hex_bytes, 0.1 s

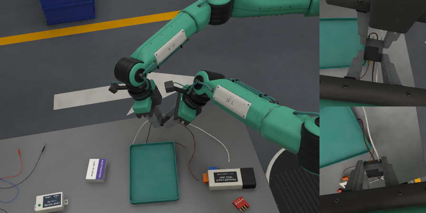R -73 919 742, 28 96 -4, 15 0 99, 32. L -36 918 736, -58 81 9, 16 0 99, 32. Camera 1843, -5 76 65, 100 7 0

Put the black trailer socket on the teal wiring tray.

7F280380180080080081D7FC803800800800800CC5
